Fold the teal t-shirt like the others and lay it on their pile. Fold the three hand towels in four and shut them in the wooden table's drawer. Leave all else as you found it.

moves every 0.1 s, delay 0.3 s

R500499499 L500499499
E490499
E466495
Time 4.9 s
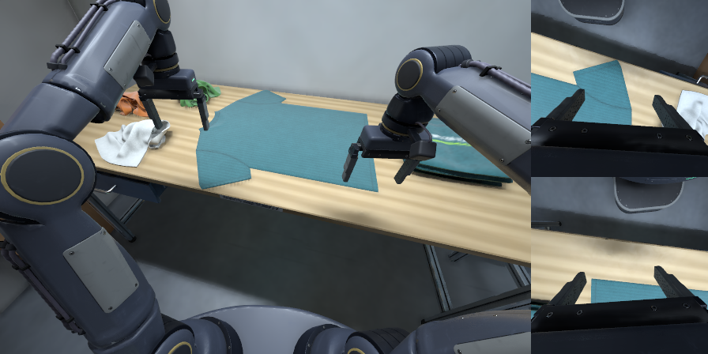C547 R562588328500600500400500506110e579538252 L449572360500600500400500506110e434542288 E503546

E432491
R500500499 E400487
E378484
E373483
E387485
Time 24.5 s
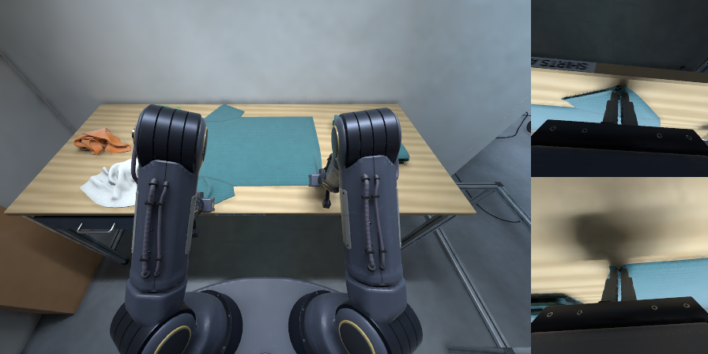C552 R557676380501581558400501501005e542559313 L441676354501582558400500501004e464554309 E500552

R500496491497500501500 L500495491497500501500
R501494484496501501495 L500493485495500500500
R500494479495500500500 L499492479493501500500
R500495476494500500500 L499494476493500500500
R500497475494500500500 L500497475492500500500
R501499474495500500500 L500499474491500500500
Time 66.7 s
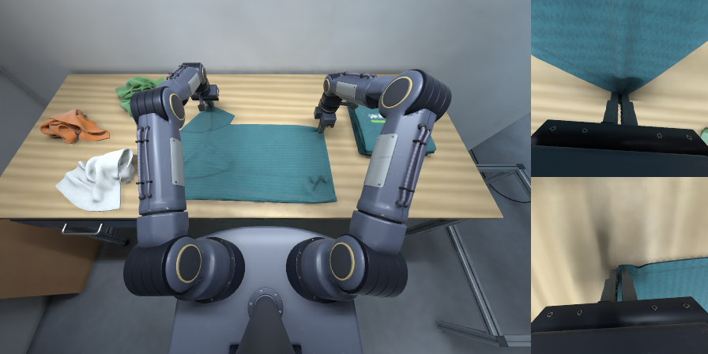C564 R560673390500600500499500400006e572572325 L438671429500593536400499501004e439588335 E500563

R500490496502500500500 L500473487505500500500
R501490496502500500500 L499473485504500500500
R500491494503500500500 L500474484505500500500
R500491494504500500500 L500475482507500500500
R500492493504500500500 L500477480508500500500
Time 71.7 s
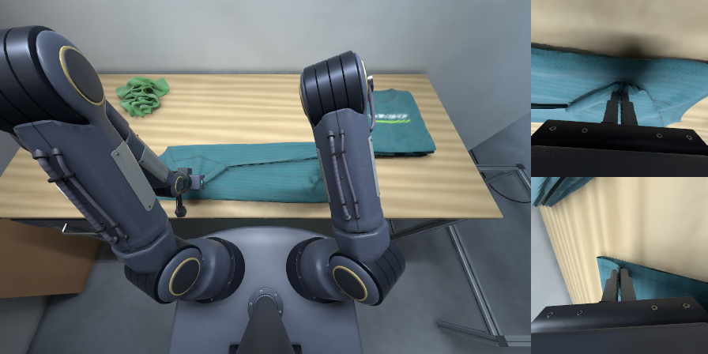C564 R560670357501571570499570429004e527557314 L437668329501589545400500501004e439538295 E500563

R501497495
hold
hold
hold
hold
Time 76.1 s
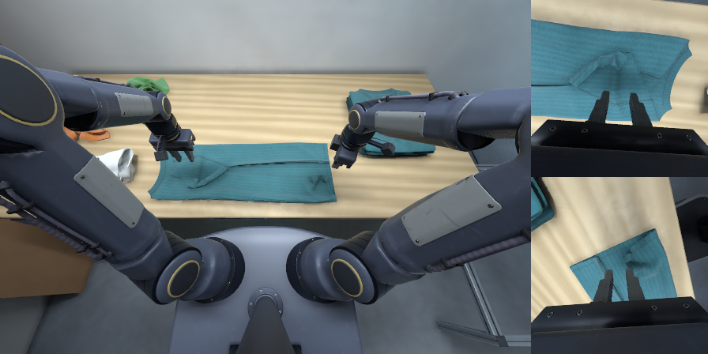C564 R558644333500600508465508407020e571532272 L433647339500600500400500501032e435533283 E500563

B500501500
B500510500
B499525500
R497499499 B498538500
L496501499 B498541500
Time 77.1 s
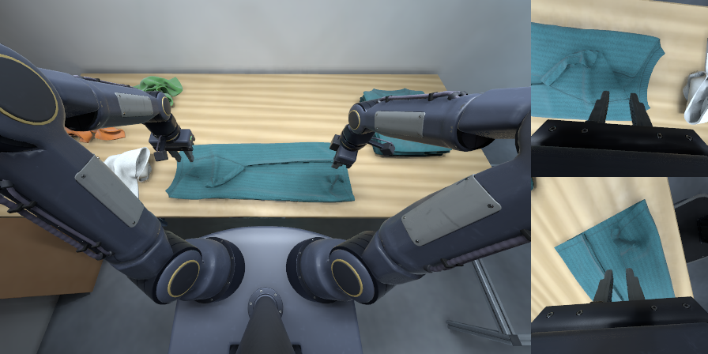C563 R558644333500600508465508407020e572532272 L433647340501600500400501501032e436533284 E500563

hold
hold
hold
hold
hold
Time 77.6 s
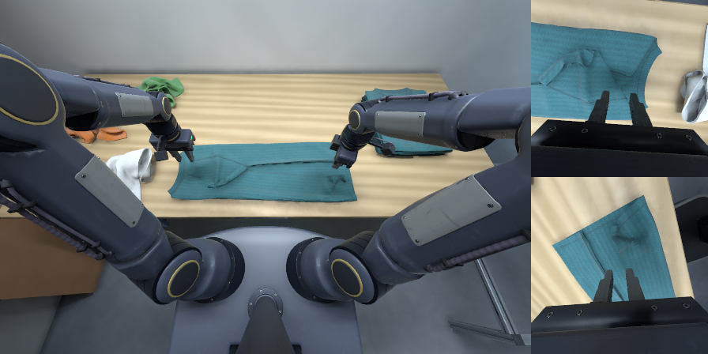C564 R558644333500600508465508407020e570532272 L433647340500600500400500501032e435533283 E500563

Le493501499
Le486502498
Le485503498
Le486503499
Le487503499
R499499499500500500530 L500499499500500500516e487503499
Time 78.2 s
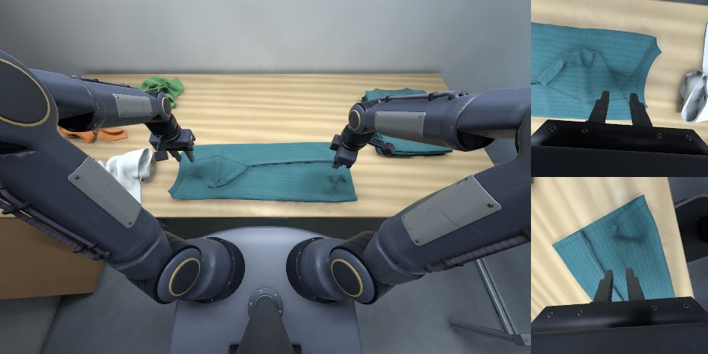C564 R558644333500600508465508407020e570532272 L433647340500600500400500501032e432534283 E500563

R492500498500502500500 L499500500e492503501
R483500497500505500500 L498500503
R471500495499508500500 L498500505
R461500493499511501500 L497500507
R456500492499512501500 L496500508
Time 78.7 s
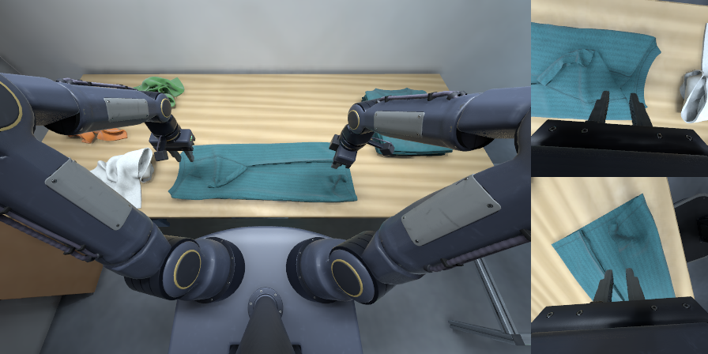C564 R558644333500600508464508407020e570532273 L433647340500600500400500501032e426535282 E500563

R455500492499513501500 L496501508
R455500493499513501500 L496501509
R455500493499512501500 L496500509
R455500492499512501500 L496500508
R455500492499513501500 L496500508
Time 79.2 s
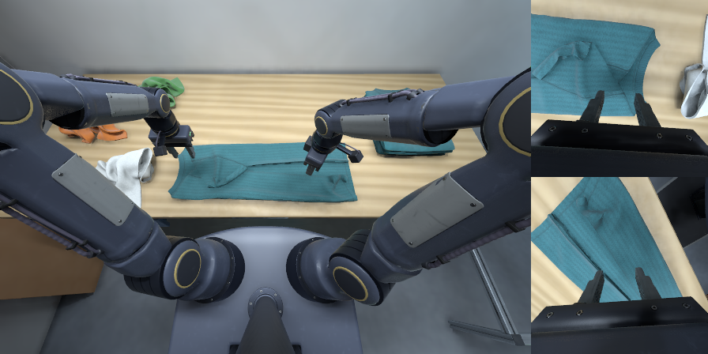C564 R536644330501600507446506416050e562531276 L431647344500600500400500501048e426536286 E500563

R456500492499513501500 L496500508
R455500493499513501500 L497500509
R456500493499512501500e466504502 L497500509
R456500492499512501500 L497500508
R454500492499512501500 L496500508
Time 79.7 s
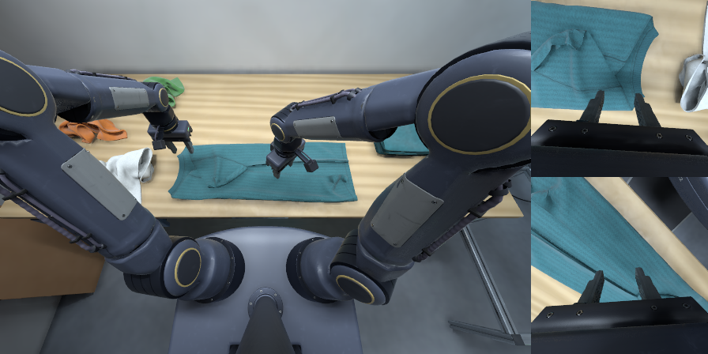C564 R512645327501600504428504431050e547531280 L429648349500600500400500501048e426538289 E500563

R454500492499513501500 L496500508
R456500493499512501500 L497500508
R455500492499512501500 L497500508
R455500493499513501500 L497500509
R457501493500513501500 L497501509
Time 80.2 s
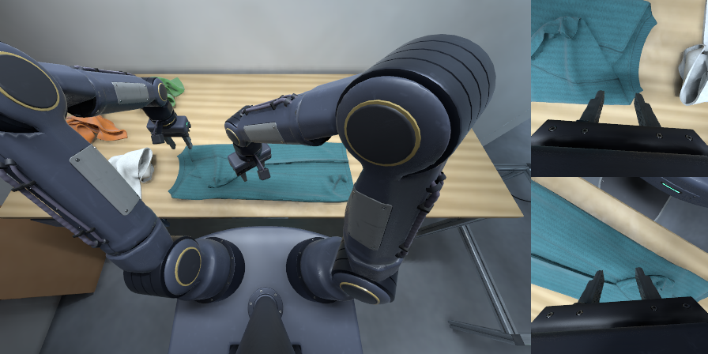C564 R488645323501600502414502450050e529534281 L427648354500600500400500501048e426540293 E500563

R456504494500512501500 L497503509
R458506495499510501500 L496505507
R457510495499509500500 L496508508500500499500
R459513496500508500500 L496510507
R459515497501507499500 L496512507500500499500
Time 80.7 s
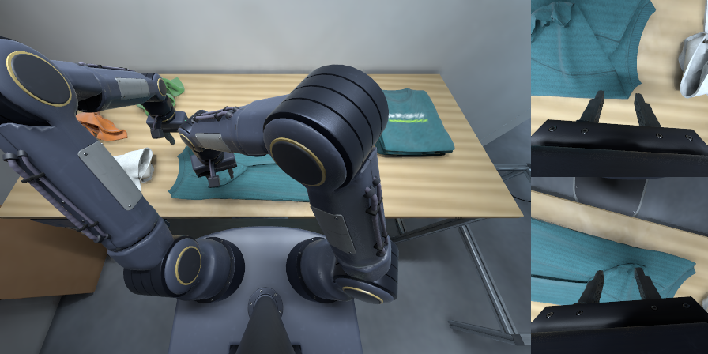C564 R463646320501600501404501471050e512541280 L425649359500600500400500501048e426542297 E500563

R459516498501507499500 L496513507
R458517498501507499500 L496514508501500498500
R459517497500507499500 L496514508
R460517498500507499500 L496513507500500499500
R461517498501507500500 L496512507500500499500
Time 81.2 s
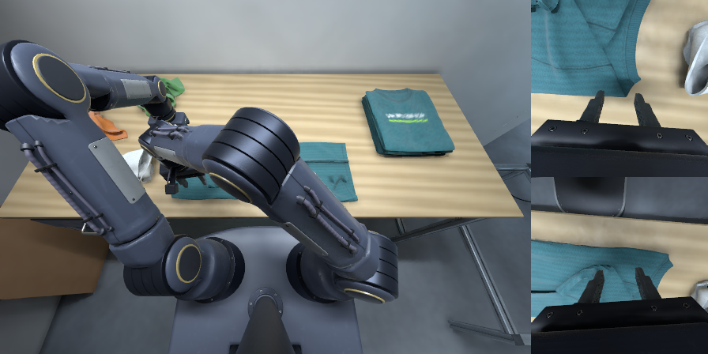C564 R443652319503600500401503485050e494554281 L423655363502600499400502501048e425547303 E500563

R468514498501506500500 L497511506
R478509498500504500500 L498507503500499499500
R489504499 L500503502
R497501499 L500500500
hold
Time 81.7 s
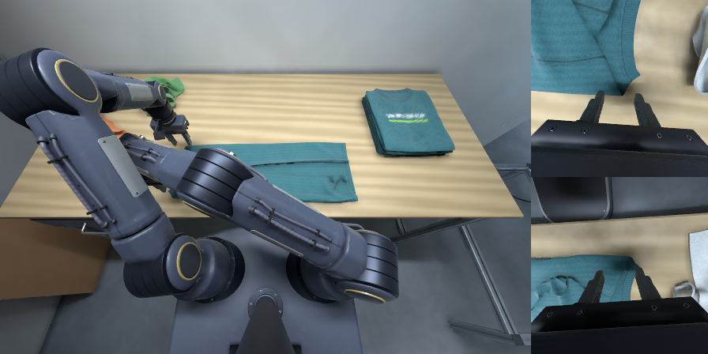C564 R420662318506600500400506499050e480575282 L420663368505600500400505501048e423552309 E500563

hold
hold
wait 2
R502498500 L502498499
hold
hold
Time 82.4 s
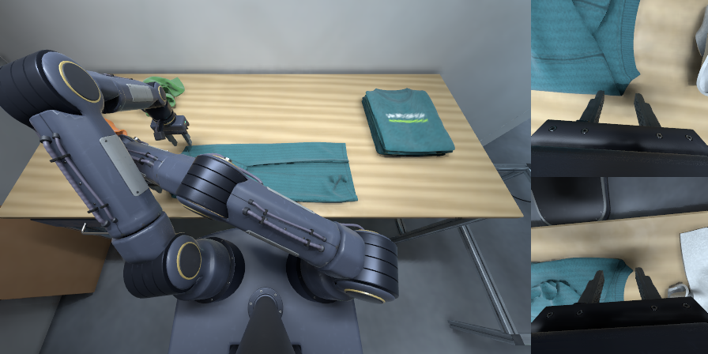C564 R416664318505600500400505500050e478579282 L420664368506600500400506500048e422553310 E500563

hold
R501503499 L501502499
R501507499 L501506499
R502511498500501500500 L501511499501501500500
R502513498 L502514498
R502512498 L502511498
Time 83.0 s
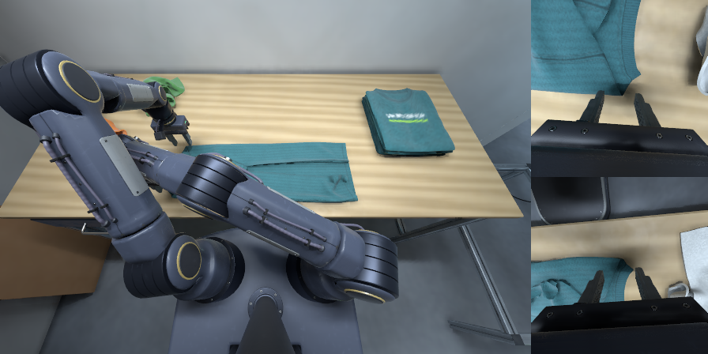C564 R417663319505600500400505500050e478579283 L420664368505600500400505500048e423553310 E500563

R502508499 L501507499500500501500
R502504499 L501504499
hold
hold
hold
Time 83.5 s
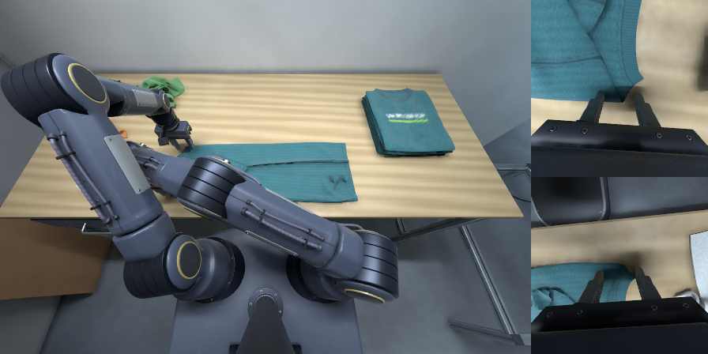C564 R417670318505600500400505501050e477581283 L420670368505600500400505501048e422556312 E500563

hold
R501501499 L501500500
R501502499 L501502500
R501503499 L500503499
R501503499 L500502499
R501502499 L501502499
R501502499 L501502499
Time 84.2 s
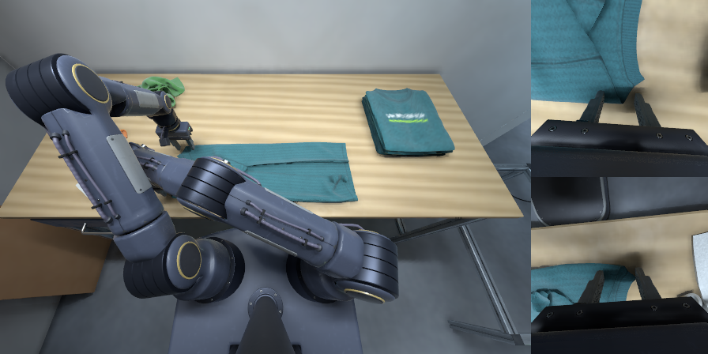C564 R417671318505600500400505501050e477581283 L420672368505600500400505501048e423557313 E500563

R501503500 L501502499
R501503500 L501502499
R501502499 L501502500
R501502499501500500494 L501502499500500500495
R501503499
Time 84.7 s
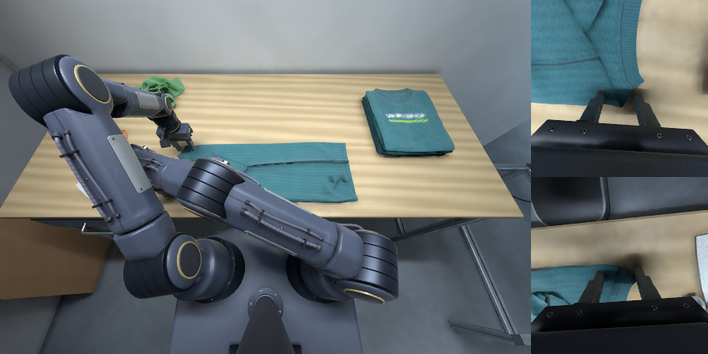C564 R417673318505600500400505501050e477582283 L420673368505600500400505501048e422557314 E500563

hold
hold
L501502499
R500502499
hold
